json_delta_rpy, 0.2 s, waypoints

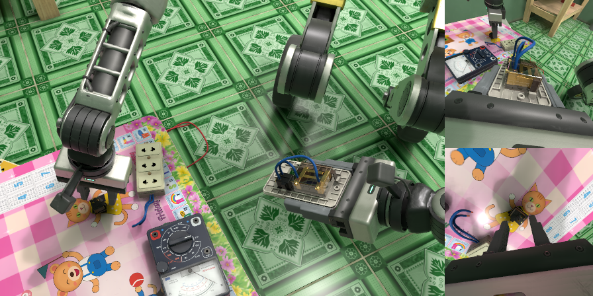R 535 -404 325, 3 -16 -99, 21 -96 16, 39. L 461 -63 445, -16 -89 -43, -98 18 -1, 70. Camera 802 -75 1022, -52 -18 -83, -34 94 0

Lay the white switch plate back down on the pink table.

{"right": {"position": {"x": 0.1, "y": 0.1, "z": 0.3}}, "left": {"position": {"x": 0.1, "y": 0.2, "z": -0.1}, "rotation": {"roll": -0.2, "pitch": -0.1, "yaw": 0.1}, "grip": 0.60}}
